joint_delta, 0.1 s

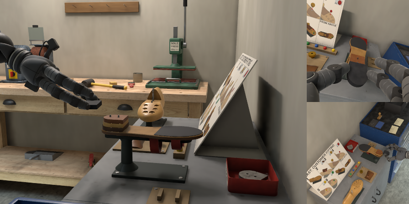R joints 151 9 -126 131 -75 -19 -66, 738 -78 176, 87 -23 -44, -15 -97 21, 43, tips 0 -28 174, 15 44 178, -15 30 179. Torso joints 443. Base. Camera 867 -844 316, 3 98 -19, 100 -3 1

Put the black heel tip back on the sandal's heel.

R483497488464498505471485t500508497i500500500m500484496 B500500500
